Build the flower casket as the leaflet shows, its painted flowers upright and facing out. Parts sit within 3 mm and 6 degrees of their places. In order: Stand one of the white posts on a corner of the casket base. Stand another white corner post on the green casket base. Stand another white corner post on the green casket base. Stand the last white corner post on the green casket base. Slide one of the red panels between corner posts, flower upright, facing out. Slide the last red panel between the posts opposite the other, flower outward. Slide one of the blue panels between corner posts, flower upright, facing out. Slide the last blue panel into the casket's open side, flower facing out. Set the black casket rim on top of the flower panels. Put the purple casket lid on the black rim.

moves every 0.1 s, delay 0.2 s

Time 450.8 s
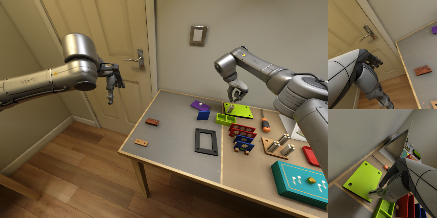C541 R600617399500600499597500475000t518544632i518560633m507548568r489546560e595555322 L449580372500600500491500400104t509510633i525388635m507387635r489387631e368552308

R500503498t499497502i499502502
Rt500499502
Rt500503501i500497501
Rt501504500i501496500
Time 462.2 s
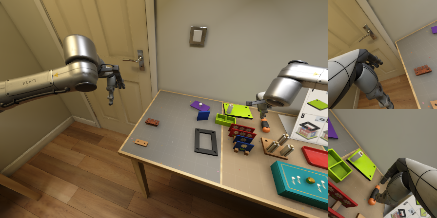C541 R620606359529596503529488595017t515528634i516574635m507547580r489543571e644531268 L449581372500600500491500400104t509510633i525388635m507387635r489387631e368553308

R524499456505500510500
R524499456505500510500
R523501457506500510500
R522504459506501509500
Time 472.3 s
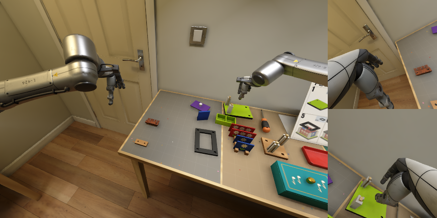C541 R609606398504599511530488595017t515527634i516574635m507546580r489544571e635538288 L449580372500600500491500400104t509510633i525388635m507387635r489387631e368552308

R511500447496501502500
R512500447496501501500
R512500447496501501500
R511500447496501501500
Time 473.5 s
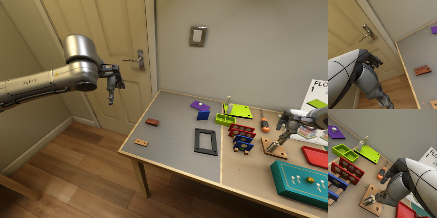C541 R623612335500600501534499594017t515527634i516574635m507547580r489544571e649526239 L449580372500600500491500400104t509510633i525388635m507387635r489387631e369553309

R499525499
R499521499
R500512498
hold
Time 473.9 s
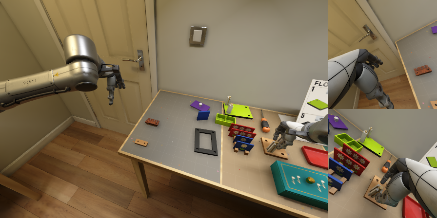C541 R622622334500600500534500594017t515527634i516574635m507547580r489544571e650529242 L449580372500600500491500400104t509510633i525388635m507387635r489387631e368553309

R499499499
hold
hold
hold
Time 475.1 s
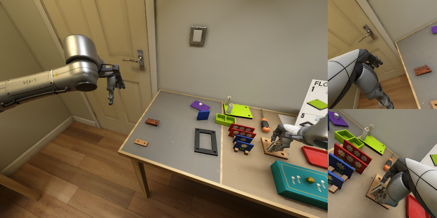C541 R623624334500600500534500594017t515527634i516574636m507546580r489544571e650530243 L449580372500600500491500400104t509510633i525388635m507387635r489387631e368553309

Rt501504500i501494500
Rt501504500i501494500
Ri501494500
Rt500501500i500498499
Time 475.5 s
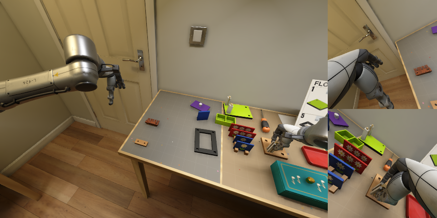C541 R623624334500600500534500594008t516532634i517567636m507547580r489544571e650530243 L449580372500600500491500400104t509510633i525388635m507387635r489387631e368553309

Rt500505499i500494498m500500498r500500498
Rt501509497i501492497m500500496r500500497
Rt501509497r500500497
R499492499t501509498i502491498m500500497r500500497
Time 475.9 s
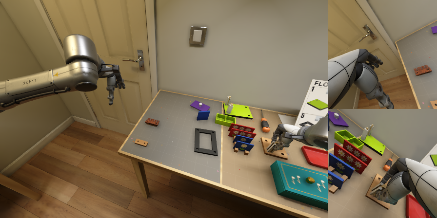C541 R623624334500600500534500594007t516533634i517565635m507547578r489544570e650530243 L449580372500600500491500400104t509510633i525388635m507387635r489387631e368553309

R499480499t500509498i501491498m500500497r500500497
R499465499500501500500t501509498m500500497r500500497
R499454500t501509498m500500497r500500497
R500454507500506500500t501508498m500500497r500501497
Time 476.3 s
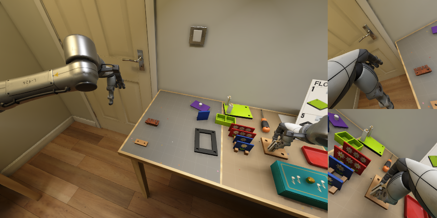C541 R623617334500600500535500594006t516534634i517564636m507547574r489544566e649527240 L449580372500600500491500400104t509510633i525388635m507387635r489387631e368553309

R501463519500514500500e497496518
R502478531500521500500t501509498m500500497r500501497
R502490538500526500500
R503498539500529500500t500509498m500500497r500501498
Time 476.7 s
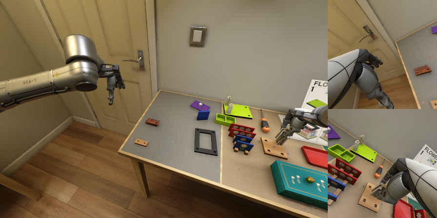C541 R623602340500600500548500588006t516533634i517564636m507547572r489545563e649525245 L449580372500600500491500400104t509510633i525388635m507387635r489387631e369553309

R503499540500529499500
R503500540500529499500t500509498m500501498r500501499
R502500540500529499500
R502500540500530498500
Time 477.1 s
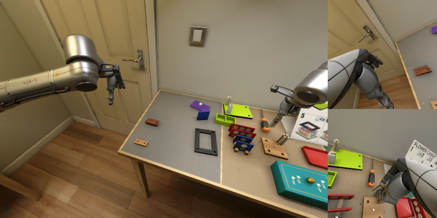C541 R625601358499600500582501557007t516533634i517564636m507548568r489546560e644530268 L449580372500600500491500400104t509510633i525388635m507387635r489387631e368553309

R503500540500529498500
R503500540501529499500
R503500540501529499500
R503503538501528498500
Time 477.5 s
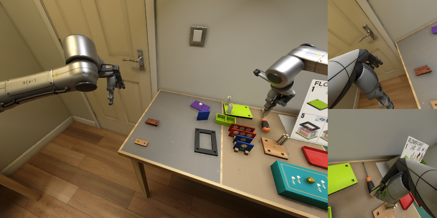C541 R627600374499600499598501522007t516533634i517564636m507548568r489546560e633535290 L449580372500600500491500400104t509510633i525388635m507387635r489387631e368553308

R502509535501525498500
R502517525501519498500
R501524513501511498500t500509497
R501528504501505499500t500509497
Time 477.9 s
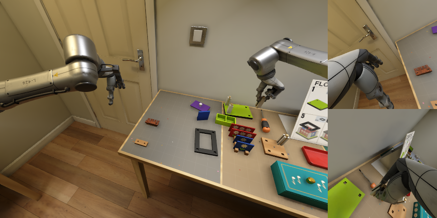C541 R629603389499600500599501483007t516533634i517564636m507548568r489546560e615541309 L449580372500600500491500400104t509510633i525388635m507387635r489387631e369552308

R502528500t500509498
R501525499t500508498
R500523498t500509498
R499516499t500509498
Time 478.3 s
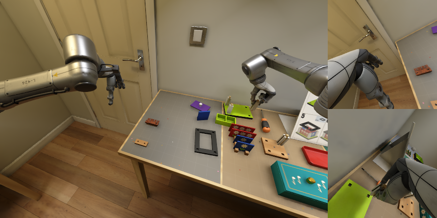C541 R629616392500600500597500476007t516533634i517564636m507548568r489546560e612548312 L449580372500600500491500400104t509510633i525388635m507387635r489387631e368552308

R499507499t500509498
Rt500509498
R500499498t500509497
Rt500509497
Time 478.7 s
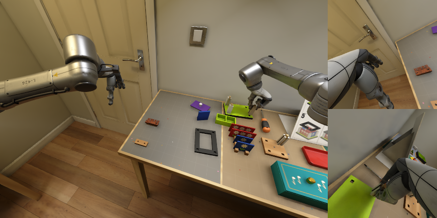C541 R629621392500600500597500476007t516533634i517564636m507548568r489546560e611550313 L449580372500600500491500400104t509510633i525388635m507387635r489387631e368552308

Rt500509498
Rt500508498
R500498498t500508498
Rt500509498
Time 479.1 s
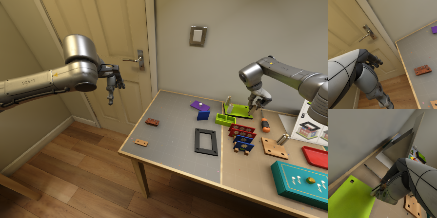C541 R629621392500600500597500476007t516533634i517564636m507548568r489546560e611550313 L449580372500600500491500400104t509510633i525388635m507387635r489387631e368552308

Rt500509498
Rt500509498
Rt500509498
Rt500509498
R500500498500502499500t500509497
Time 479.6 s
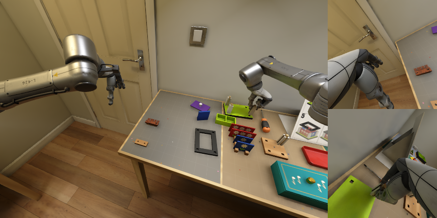C541 R629621392500600500597500476007t516533634i517564636m507548568r489546560e612550312 L449580372500600500491500400104t509510633i525388635m507387635r489387631e368552308

R500501498500504499500t500509497
R500503498t500509498
R500505498t500508498
R500506498t500509498
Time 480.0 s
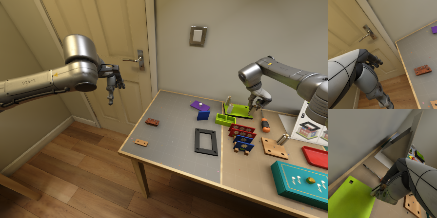C541 R629622392501600500596499473007t516533634i517564636m507548568r489546560e610551313 L449580372500600500491500400104t509510633i525388635m507387635r489387631e369552308

R500505499t500509498
R500503499t500509498
Rt500509498
Rt500509498
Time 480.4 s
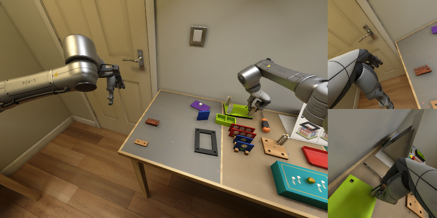C541 R629624392501600500596499473007t516533634i517564636m507548568r489546560e610552313 L449580372500600500491500400104t509510633i525388635m507387635r489387631e368552308

Rt500509497
Rt500509497
Rt500509498
Rt500504499i501496499
Rt500500501i500500501
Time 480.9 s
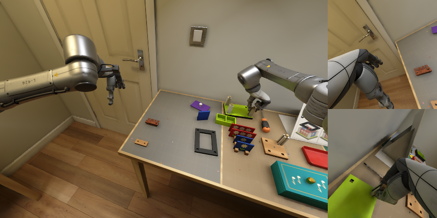C541 R629624392501600500596499473007t516534634i517564636m507548568r489546560e610552314 L449580372500600500491500400104t509510633i525388635m507387635r489387631e369552308

Rt500499500i500501500
hold
Rt500499499i500501499
Rt500499500
Rt499495500i499505500m500500501r500500501
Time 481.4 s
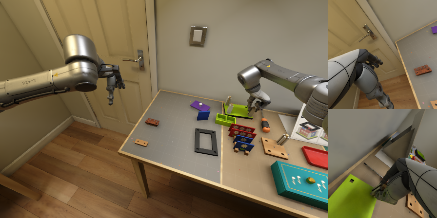C541 R629624392501600500596499473010t515532634i517566636m507548568r489546560e610552313 L449580372500600500491500400104t509510633i525388635m507387635r489387631e368552308

Rt499494500i499509500m500500502r500498505
Rt499496500i499507500m500499508r500499506
Rt500499500m500499505r500499506
Rt500501500m500497505r500499506
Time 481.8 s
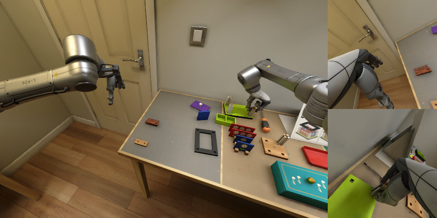C541 R629624392501600500596499473018t515527634i516573636m507548569r489545563e610552313 L449580372500600500491500400104t509510633i525388635m507387635r489387631e368552308

Rm500498504r500499505
R499491498
R499478498
R501465494501500499500m500501502
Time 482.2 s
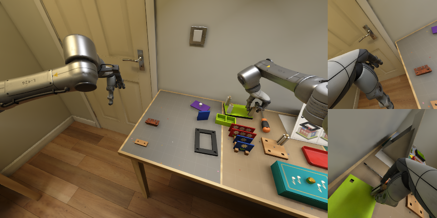C541 R629624392501600500596499473017t515527634i516575636m507545577r489544570e610552313 L449580372500600500491500400104t509510633i525388635m507387635r489387631e368552308

R503456487502501499500
R505462475505502499500
R508479461508503498500m499501501
R511493451509503498500m499501501
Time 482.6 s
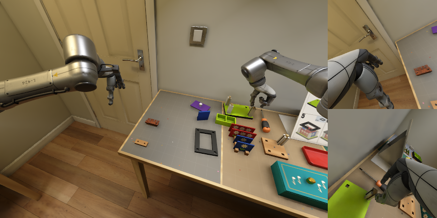C541 R630607386503600504596499472017t515527634i516575636m507546579r489544571e619542306 L449580372500600500491500400104t509510633i525388635m507387635r489387631e369552308

R512499449509504498500
R512500450509504498500m500501501
R511501450509504498500
R510501449509504497500
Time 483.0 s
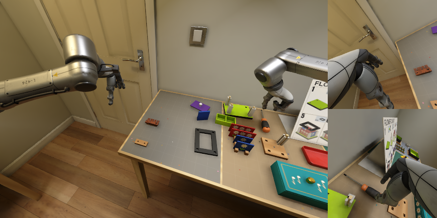C541 R634606369507598517594499467018t515527634i516575636m507546579r489544571e636537287 L449580372500600500491500400104t509510633i525388635m507387635r489387631e368553308

R510502449509504497500
R509509457508503498500
R507520469505503498500
R504528482502502499500
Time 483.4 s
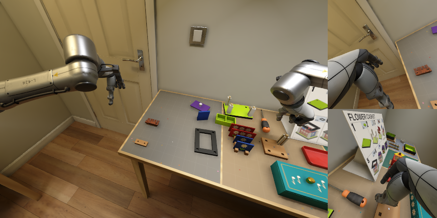C541 R639606349513594531593499462018t515527634i516575636m507547580r489544571e645534268 L449580372500600500491500400104t509510633i525388635m507387635r489387631e368553309

R501530492
R500528498500500500500
R500525499
R499518498e497506509
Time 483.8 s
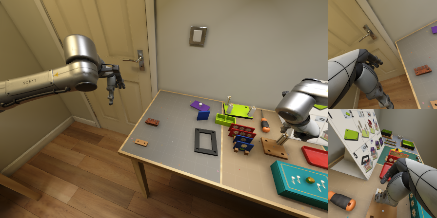C541 R640618342515593534592500460018t515527634i516575636m507547580r489544571e646539267 L449581372500600500491500400104t509510633i525388635m507387635r489387631e368553309

R499507498e497502507
hold
hold
hold
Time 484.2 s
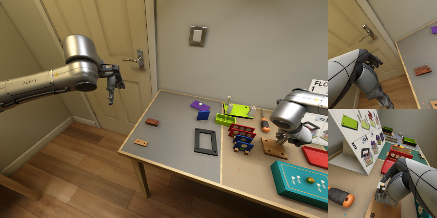C541 R640624342515593534592499460018t515527634i516575636m507547580r489544571e645540269 L449580372500600500491500400104t509510633i525388635m507387635r489387631e368552309

hold
Rt500502500i500496500
Rt501505500i501493500
Rt501505500i501493500
Rt501505500i501493499
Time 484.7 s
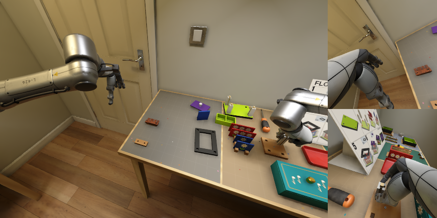C541 R640624342515593534592499460014t515529634i516572636m507547580r489544571e645540269 L449580372500600500491500400104t509510633i525388635m507387635r489387631e368552309

Rt500504500i500493500
Rt501504500i500494500
Rt500503499i500497499
Rt500507498i501493497m500500497r500500498
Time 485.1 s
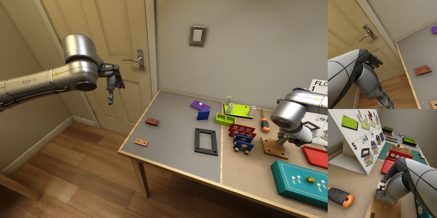C541 R640624342515593534592499460007t516533635i517565637m507547580r489544571e645540269 L449580372500600500491500400104t509510633i525388635m507387635r489387631e368552309

R499497499t500509497i501492496r500500497
R499486499t501510497i502491497m500500496r500500497
R500471499t501510498m500500497r500500497
R500457500t500509498i501491498m500500497r500500497
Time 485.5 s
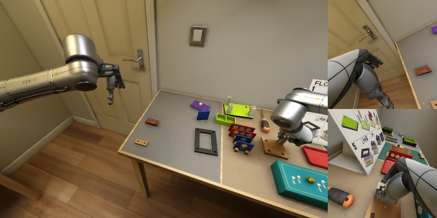C541 R640622342515593534592499460006t516534634i517565635m507547577r489544568e646539268 L449580372500600500491500400104t509510633i525388635m507387635r489387631e368552308

R499451504t501509498m500500497r500500497
R496458519500499500500
R495472536500498500500t501509498m500500497r500501497
R494486548500498500500t500509498m500500497
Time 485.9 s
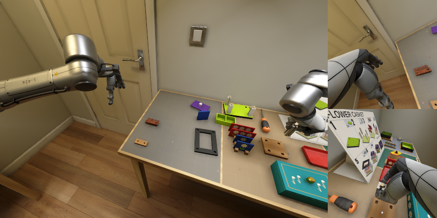C541 R640604346515593534592500461006t516534634i517565636m507548573r489544565e645532266 L449580372500600500491500400104t509510633i525388635m507387635r489387631e368552309

R494495552500498500500t500509497m500500497r500501497
R493499553501497499500t500509497m500500497r500501498
R493499553501497499500t500509497m500501497
R492499553501497499500t500509498r500501499
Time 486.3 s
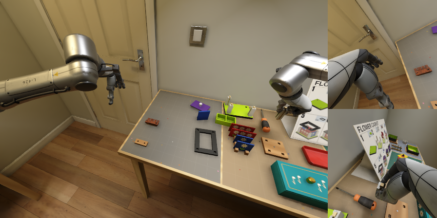C541 R638600368513593534593500464007t516534634i517565636m507548570r489545561e638535282 L449580372500600500491500400104t509510633i525388635m507387635r489387631e368552308

R493499553501497499500t500509498
R493500553501497499500t500509498
R493500552502497500500t500509498
R494504549t500509498
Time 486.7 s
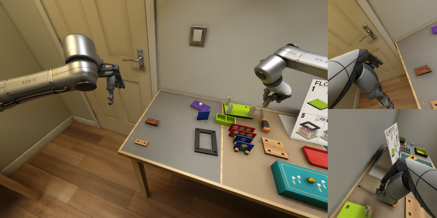C541 R635600394512593534595500468007t516534634i517564636m507549568r489546560e626539299 L449580372500600500491500400104t509510633i525388635m507387635r489387631e368552308

R495511543501498499500t500509498
R496520529t500509497
R498526514t500509497
R500528503502499499500t500509497
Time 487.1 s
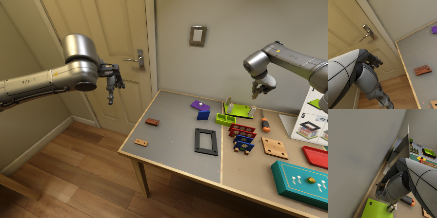C541 R634607410511593534595500470007t516534634i517564636m507549568r489546560e611545313 L450580372500600500491500400104t509510633i525388635m507387635r489387631e369552308

R501527499t500509498
R500525498t500509498
R499522498t500509498
R500512498t500509498
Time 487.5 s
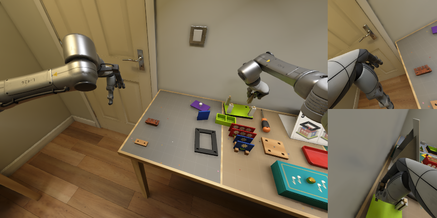C541 R634617411511593535596500471007t516534634i517564636m507549568r489546560e608552315 L449580372500600500491500400104t509510633i525388635m507387635r489387631e368552308

Rt500509498
R500499498t500509498
Rt500509498
Rt500509498
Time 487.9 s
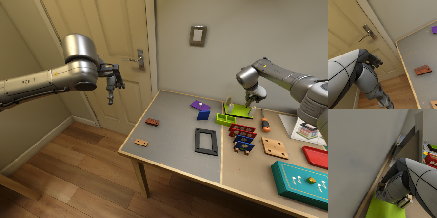C541 R634620411511593536596499471007t516534634i517564636m507549568r489546560e608553315 L449580372500600500491500400104t509510633i525388635m507387635r489387631e368552308

R500500498500497500500t500509497
R500501498501495499500t500509497
R501503497t500509497
R500505498500499500500t500509498
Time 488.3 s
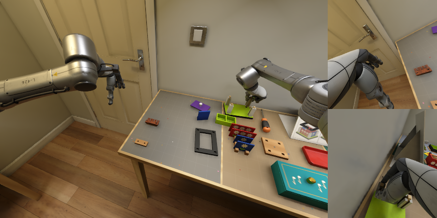C541 R634621410511592537597499475007t516534634i517564636m507549568r489546560e609553314 L449580372500600500491500400104t509510633i525388635m507387635r489387631e368552308

R499506499t500509498
R499505499t500509498
Rt500509498
Rt499509498
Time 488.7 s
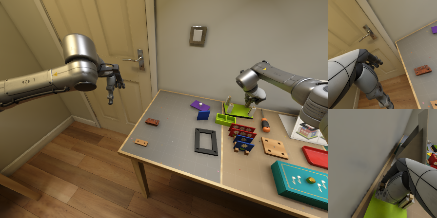C541 R634624410510593536597499476007t516534634i517564636m507549568r489546560e609555314 L449580372500600500491500400104t509510633i525388635m507387635r489387631e369552308

Rt499509498
Rt499509498
Rt499507498i501493498
Rt500502499i501498499
Rt500499500i500501500
hold
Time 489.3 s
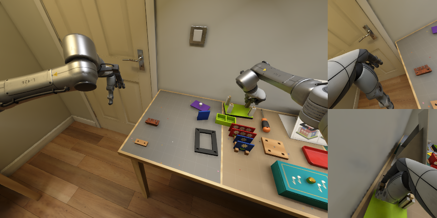C541 R634624410510593536597499476008t516533634i517565636m507549568r489546560e609555314 L449580372500600500491500400104t509510633i525388635m507387635r489387631e368552308

Rt500499500
Rt500499500i500501500
Rt499497500i499503500
Rt499494500i499508500m500499503r500499503
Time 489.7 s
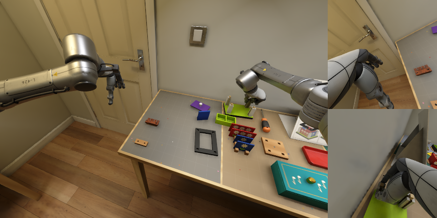C541 R634624410510593536597499476010t515531634i517566636m507549568r489546560e609555314 L449580372500600500491500400104t509510633i525388635m507387635r489387631e368552308

Rt499496500m500500505r500498506
Rt500499500i500504500m500499508r500497507
Rr500499506
Rm500501504r500500505
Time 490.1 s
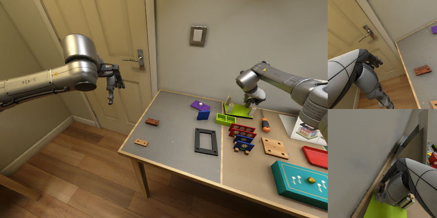C541 R634624410510593536597499476018t515527634i516574636m507548573r489544566e609555314 L449580372500600500491500400104t509510633i525388635m507387635r489387631e368552308

R500497499m500500502
R500486499m500500502r500500502
R499472497500501500500m500500502
R496460493499504500500m500500502
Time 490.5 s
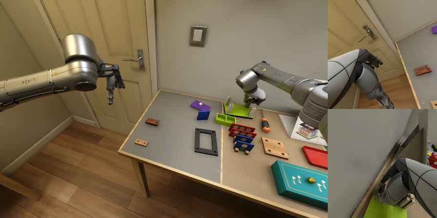C541 R634622410510593536597499475017t515528634i516574636m507547577r489544571e610554313 L449580372500600500491500400104t509510633i525388635m507387635r489387631e368552308

R492457488498508501500
R486469480497516502500m499500502
R481486472495524502500
R478496468494528503500m500500501
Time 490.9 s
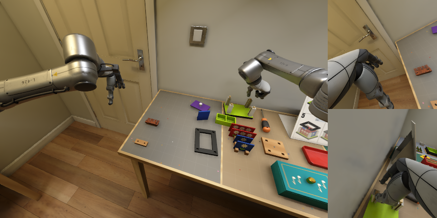C541 R632607407513593534594499467017t515528634i516574636m507547579r489544571e611545313 L449580372500600500491500400104t509510633i525388635m507387635r489387631e368552308

R477499467494529504500
R478500466494528505500
R479500465494528505500
R479500465495529506500e489498506 Le502501502
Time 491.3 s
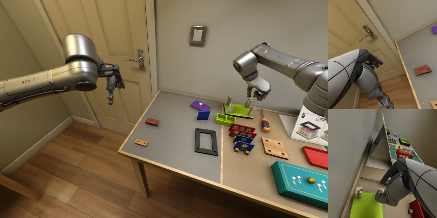C541 R623605393519596521574500432017t515528634i516574636m507547580r489544571e606545316 L450580372500600500491500400104t509510633i525388635m507387635r489387631e369552308

R479500465496529506500e492488505
R480499465496529506500e496483501
R480499465497529507500e505489496
R481498465498528508500e515496491
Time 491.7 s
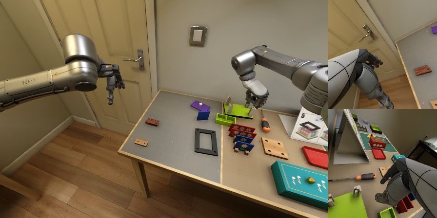C541 R613606379517598508540500408017t515528634i516574636m507547580r489544571e605541316 L449580372500600500491500400104t509510633i525388635m507387635r489387631e368552308

R481499465498528508500e519496487
R481500465499529508500e522493484
R480502466500528508500e526495479
R483511468500525507500
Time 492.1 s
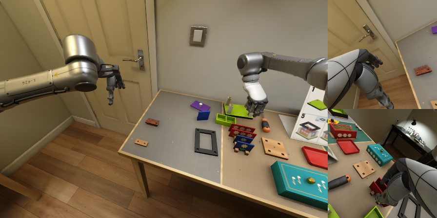C541 R604606364509600501500501400017t515528634i516574636m507547580r489544571e615536309 L449580372500600500491500400104t509510633i525388635m507387635r489387631e368552308

R487520474500520506500
R492526485500512504500
R497526494
R499516498
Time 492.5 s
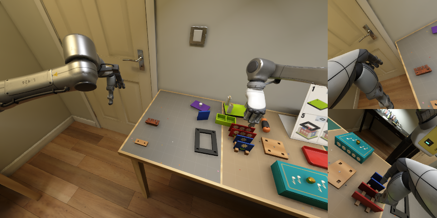C541 R597613353501600500466501406017t515528634i516574636m507547580r489544571e624539302 L449580372500600500491500400104t509510633i525388635m507387635r489387631e368552309

hold
hold
R500499498
R500501499t501503500i500496500
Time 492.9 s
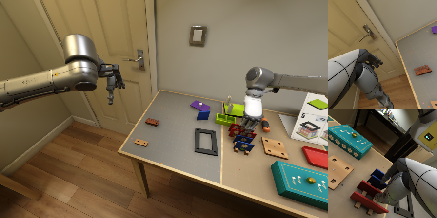C541 R597617352500600500466500406017t515528634i516574636m507547580r489544571e624541301 L449580372500600500491500400104t509510633i525388635m507387635r489387631e369552308

R500507499500501500500t501506500i500493500
R500514498
R500516498t500505499i500494498m500500499
R500515499t500501500i500499500m499500500
